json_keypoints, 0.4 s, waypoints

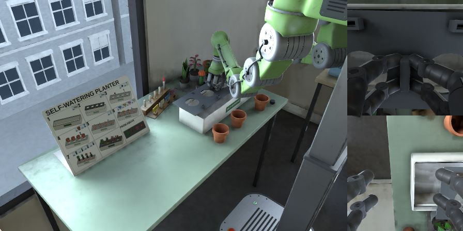R 406 -426 1030, 0 0 -100, -1 100 0, 76, tips 18 -46 147, 18 46 147, -18 46 147, -18 -46 147. L 489 -96 952, 0 0 -100, 3 100 0, 5, tips 18 10 146, 18 -11 146, -18 -11 146, -18 10 146. Base. Camera -213 981 1744, 54 -58 -61, -73 -68 0
{"right": {"points": [405.7, -425.6, 1149.7, 406.1, -473.6, 1029.7, 405.2, -377.7, 1029.7], "thumb": [18.4, -46.2, 146.9], "index": [18.4, 45.7, 146.6], "middle": [-18.4, 45.7, 146.6], "ring": [-18.4, -45.7, 146.6]}, "left": {"points": [489.2, -96.6, 1072.1, 489.1, -83.4, 952.1, 488.4, -108.6, 952.0], "thumb": [18.4, 10.3, 145.7], "index": [18.4, -10.8, 146.1], "middle": [-18.4, -10.7, 146.0], "ring": [-18.4, 10.5, 145.8]}, "base": [0.0, 0.0, 0.000]}

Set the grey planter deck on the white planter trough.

{"right": {"points": [405.6, -425.6, 1149.8, 406.0, -473.5, 1029.8, 405.1, -377.5, 1029.8], "thumb": [18.4, -46.0, 146.9], "index": [18.4, 46.0, 146.5], "middle": [-18.4, 46.0, 146.5], "ring": [-18.4, -46.1, 146.6]}, "left": {"points": [487.1, -137.2, 1053.4, 487.3, -127.4, 933.4, 487.1, -147.4, 933.4], "thumb": [18.4, -15.7, 130.2], "index": [18.4, 27.8, 119.6], "middle": [-18.4, 27.8, 119.5], "ring": [-18.4, -27.6, 119.6]}}
